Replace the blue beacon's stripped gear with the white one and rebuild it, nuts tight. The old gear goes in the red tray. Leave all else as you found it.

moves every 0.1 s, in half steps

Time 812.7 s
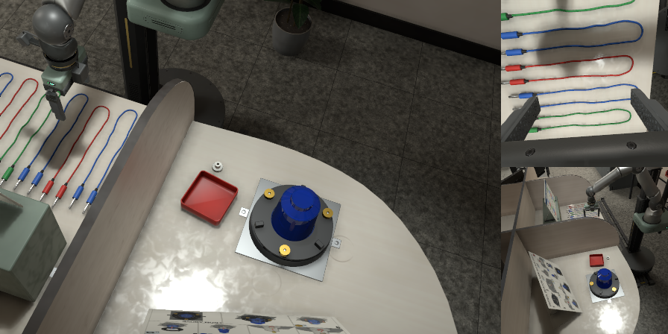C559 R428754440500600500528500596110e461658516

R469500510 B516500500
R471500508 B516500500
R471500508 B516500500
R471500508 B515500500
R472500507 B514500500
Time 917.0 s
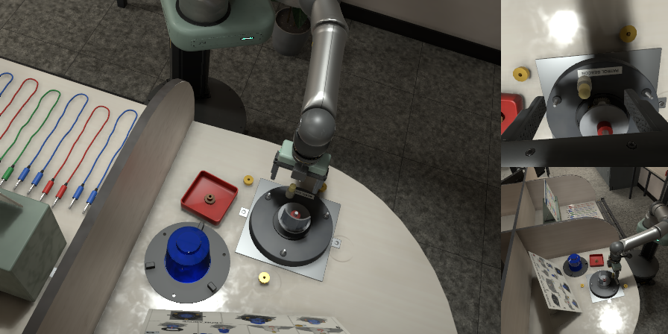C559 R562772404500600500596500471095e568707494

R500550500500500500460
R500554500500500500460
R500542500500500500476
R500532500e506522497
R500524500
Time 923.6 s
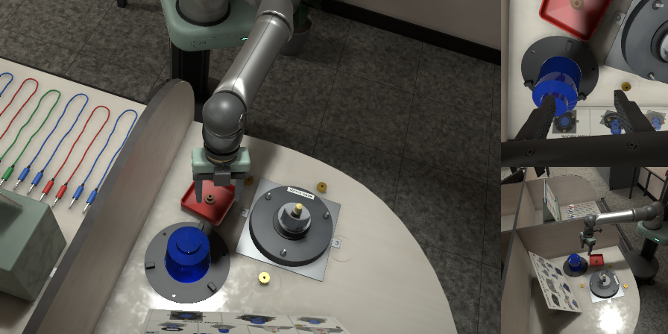C559 R514750376503597477599500513070e540696477

R436542428490482499500e428540448
R445540426487480496500
R457536431484476497500
R473524449487480496500
R492510476494490497500
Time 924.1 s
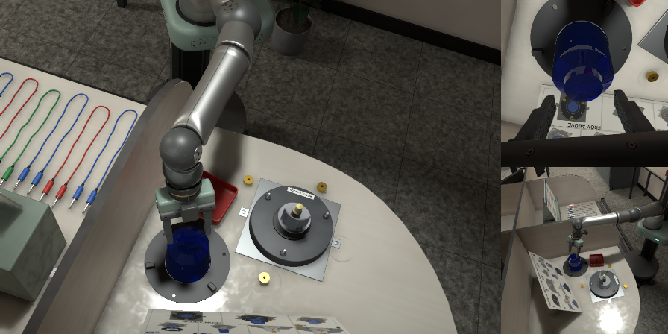C559 R501759359511594468595500531070e520706465

hold
hold
hold
R501520499
R501536499
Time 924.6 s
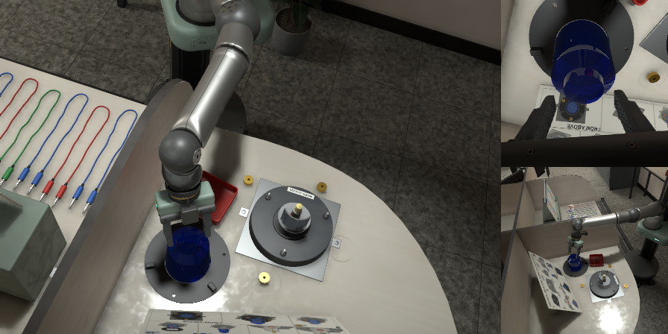C559 R502762359511594468595500532070e520707465

R501536499
R500524500
R500514500
hold
hold
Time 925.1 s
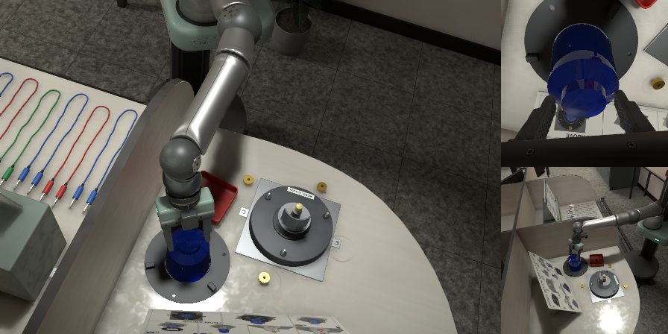C559 R502766359511594468595500532070e521709464

R500500500499500501460
R500500500499500501460
R500500500500500500460
R499500501500500500490
R499500501500500500490
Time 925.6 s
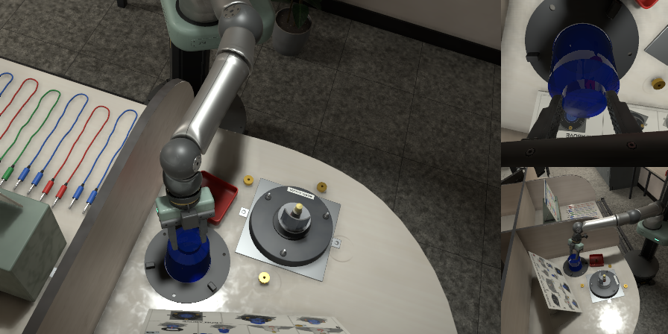C559 R502766359511594467595500532052e522709465

R500500500500500500490
R500494500
R503472500
R506442503e499484504
R515420508
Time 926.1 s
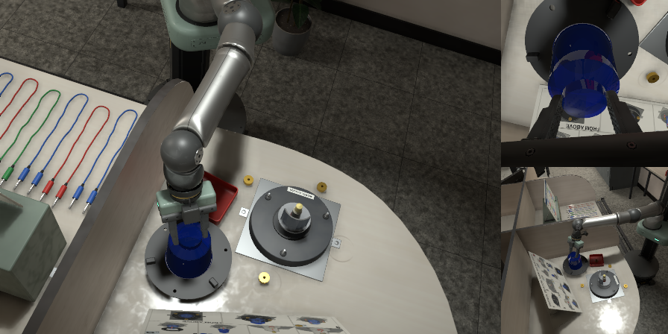C559 R503758359511594468595500532052e521707465

R527412511
R539412517
R549418520
R558424523
R562430527
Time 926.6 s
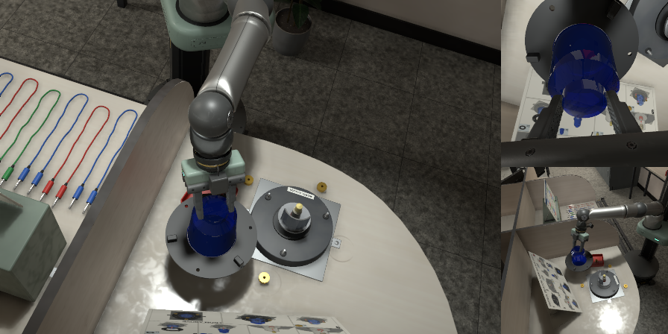C559 R516735365511594468595500532052e526696471

R568436529e538472529
R569440531e540478528
R574448532
R578454533
R582464534
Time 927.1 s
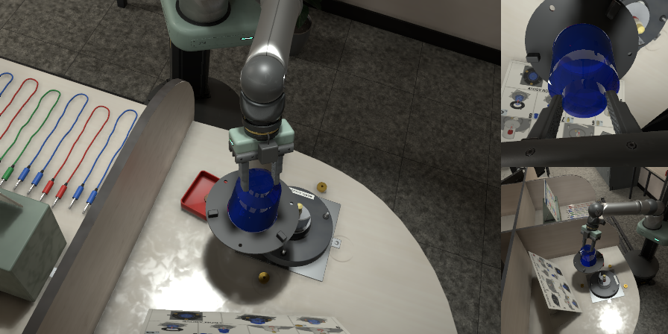C559 R537721374511594467595500532052e536689479

R584472536
R587486538
R585502537e554498538
R578530533e558508537
R565556527e556514537
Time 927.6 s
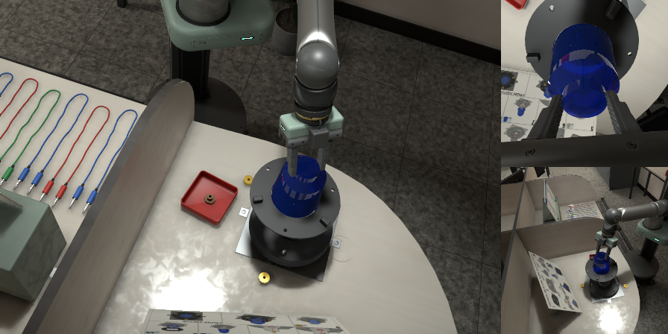C559 R560723383511594467595500532052e551687490

R539574517e547518529
R517586508e536522517
R506590503e529526510
R503584503e523526505
R499568501e517522502
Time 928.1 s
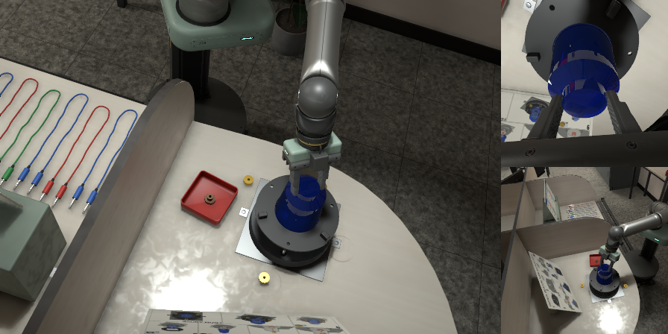C559 R564747385511594467595500532052e561693495

R497546500
R499524501
hold
hold
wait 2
R500516500
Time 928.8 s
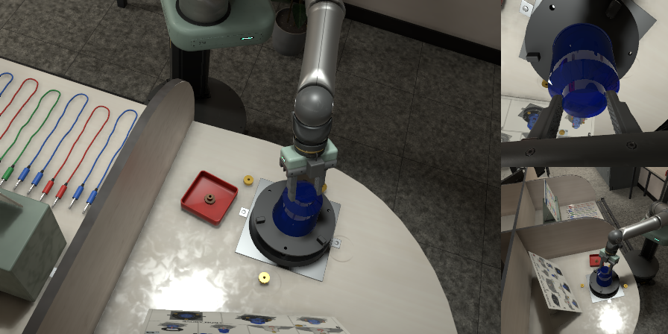C559 R563751385511594467595500532052e562695494

R500532500
R501532501
R501518501
R500508500
hold
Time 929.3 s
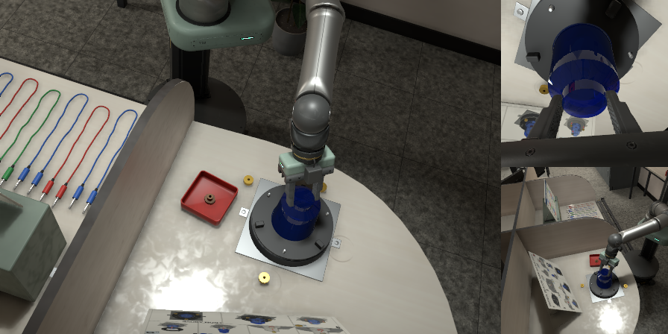C559 R564758385511594467595500532052e563697494

hold
R500502500500502500518
hold
hold
hold
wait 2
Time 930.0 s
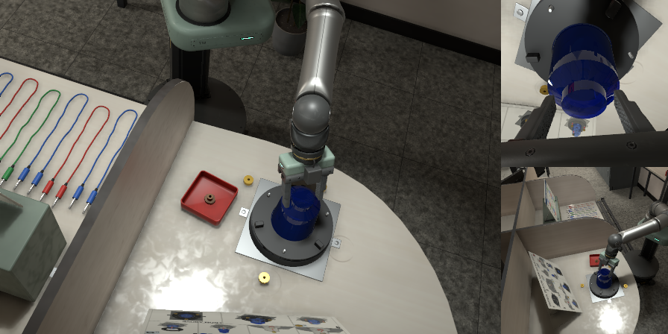C559 R564758385511594467595500531070e563697494

R498470496494492497500
R497442489488482495500e485468508
R489444476483478492500e479470500
R483466463480474490500e471476487
R476488452478472488500
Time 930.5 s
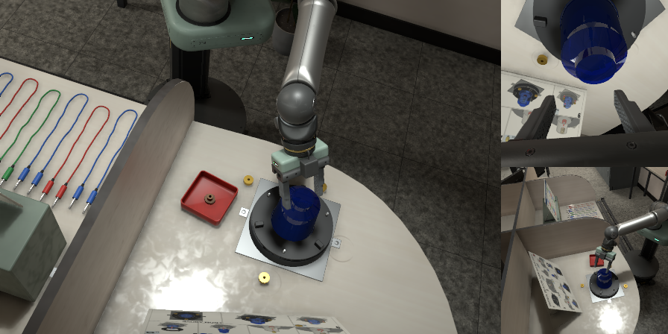C559 R561747378524587458587500549070e558691494

R472510442480472487500
R467532435480472487500
R464546432481472485500
R467560435482472484500
R467572438482472484500e430564428
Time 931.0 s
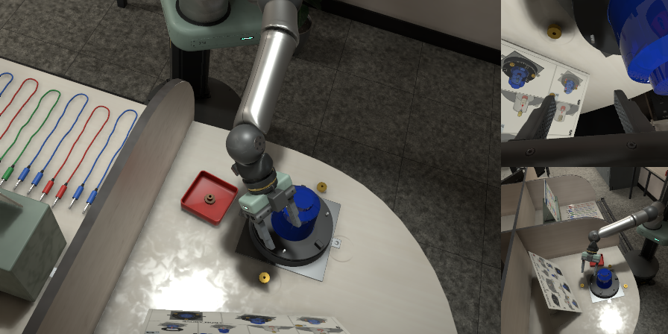C559 R552759360548574453571500571070e542696478

R472578445484472482500e427578431
R477582454485472481500e420586436
R483580468485470478500e421592447
R492574482486474479500e430588458
R497546492492484488500
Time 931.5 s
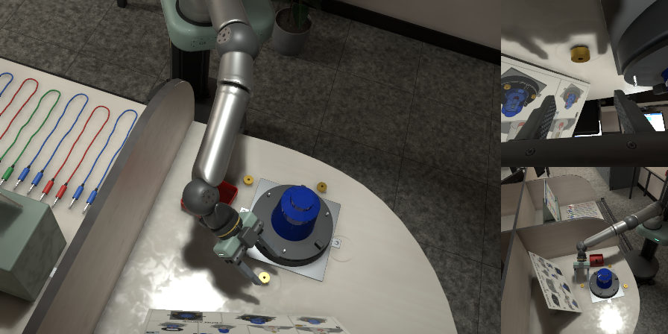C559 R547780351570558459550500586070e521720462

hold
hold
hold
hold
hold
R500502500500500500464
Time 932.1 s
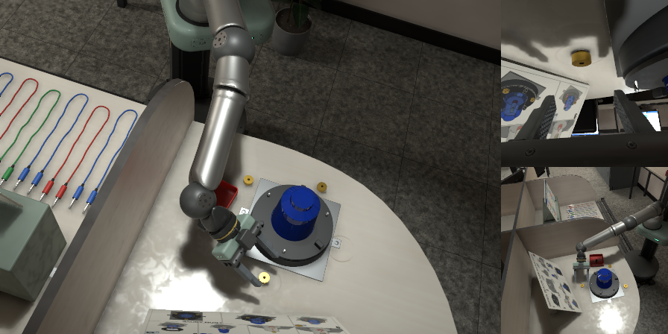C559 R547780351571557459549500587070e519723461

hold
R500500500
hold
R500512500
R500536500
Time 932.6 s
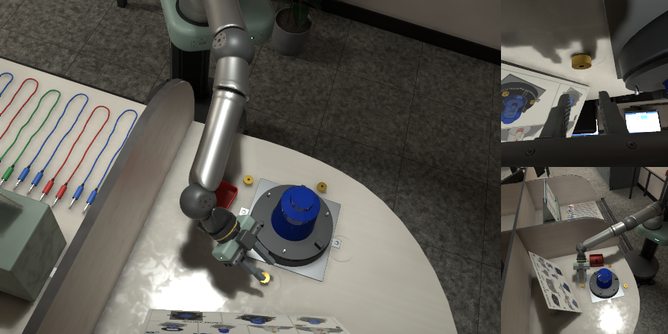C559 R547781351571557459549500587034e519723461

R501548499
R501544499
R500534500
R499526501
R500516500
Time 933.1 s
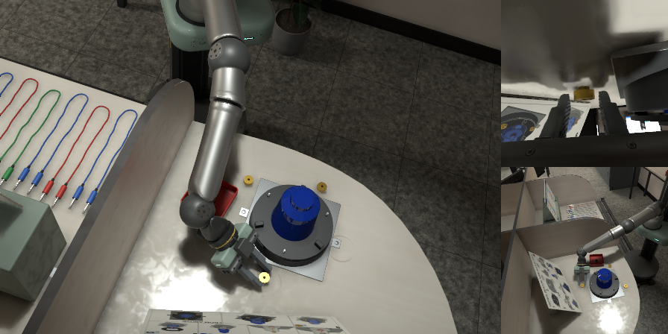C559 R547792351571557459549500587034e517730460

hold
R500502500
hold
hold
R500500500500500500466
hold
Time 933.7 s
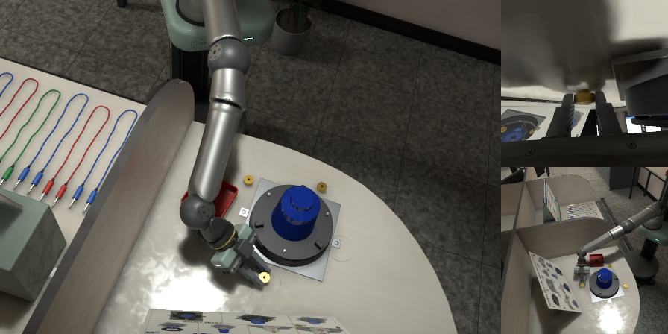C559 R547793351571557459549500587025e517731460

hold
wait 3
R501488501500498500500
R504466504500494500500
R512444514500486500500
R523430529500480500500
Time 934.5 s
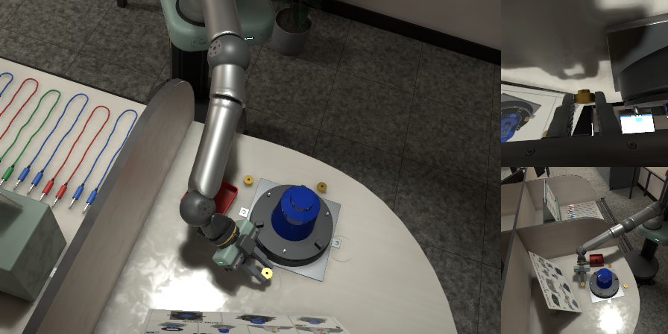C559 R548786352573557463545500590025e517727460

R532432542500474500500e519460509
R541450553500470500500
R536480546501472499500
R524506533501476499500
R511518515500484500500
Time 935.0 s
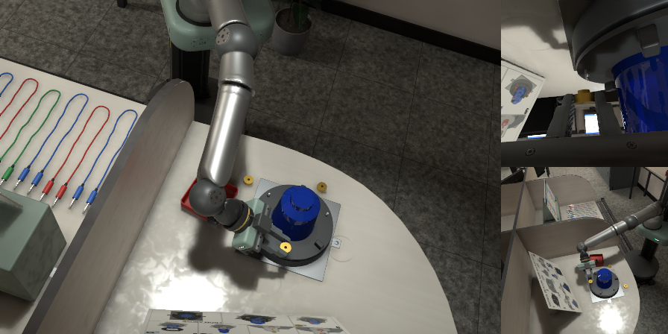C559 R557776364580557482521500598025e520721461

R505510507500492500500
hold
hold
hold
R499512499
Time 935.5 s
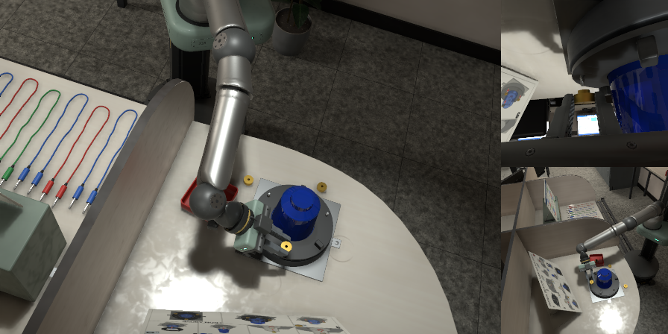C559 R558778365581557485518500598025e519723461

R500522497
R500522497
R500512500500504500500
R500506500500516500500
R501504499500530500500
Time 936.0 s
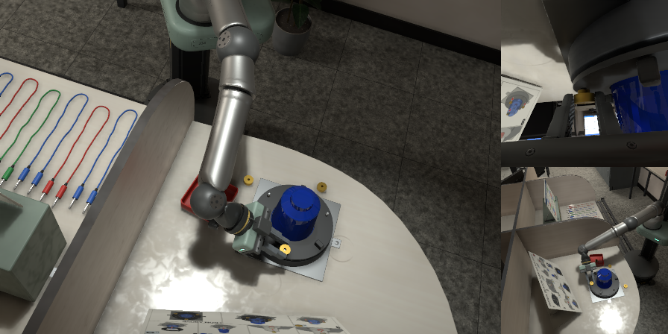C559 R558781364579557478526500596025e522722462

R501504499500536500500
R500504500501534501500e552452529
R500504500501520501500
hold
hold
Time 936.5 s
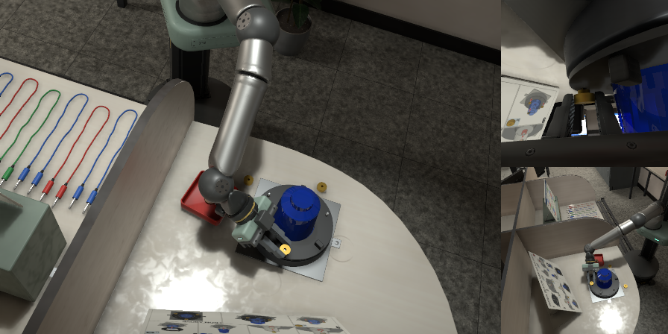C559 R558781364574557463545500589025e532712467

R500504500501500501510
R500504500501500501504
R500504500500498500500
R500500500500488500500
R500500500500478500500
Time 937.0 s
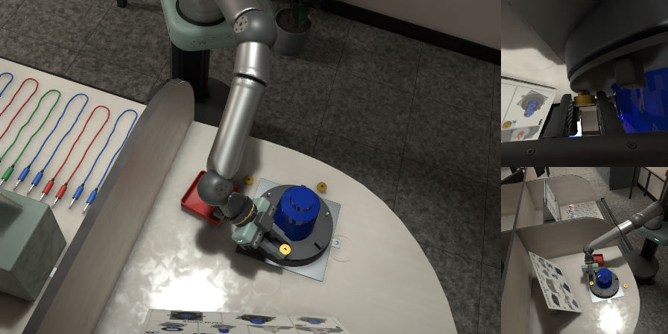C559 R558782364576557468539500592029e530713466

R500500500500474500500
R497502500500474500500
R486500498500484500500
R480500495
R507498490
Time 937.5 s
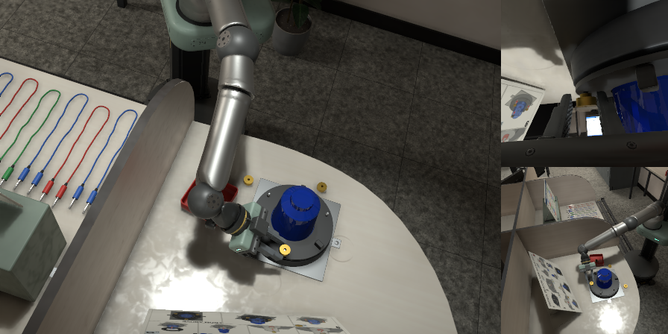C559 R556782364579557480525500597030e521722462

R532500486
R532500497
R512500511
R483500519
R461498513e502482504
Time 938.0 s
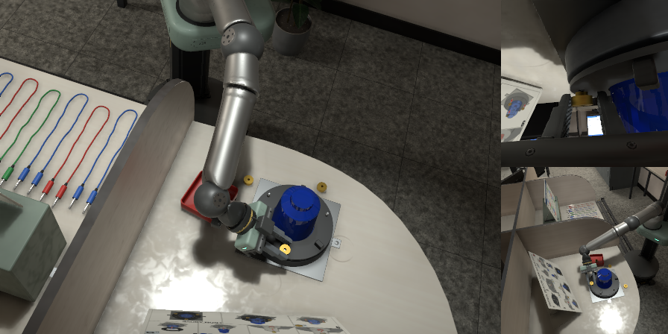C559 R558782365579557479526500597030e524720463

R465500503
R488500486
R520502481
R542500487
R535502497
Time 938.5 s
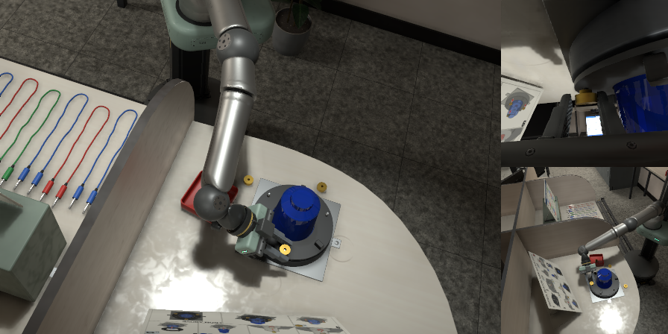C559 R560782363580557480524499597030e522724461

R511502512
R481500518
R461500516
R466500502
R488500486
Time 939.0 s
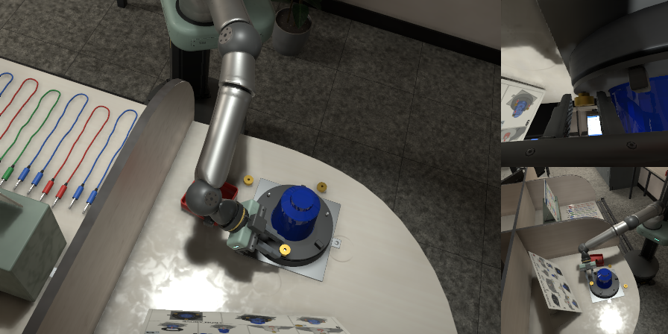C559 R555782365579557479525500597029e522720462

R520502481
R542500487
R538504497
R512504511
R480500519e517476508
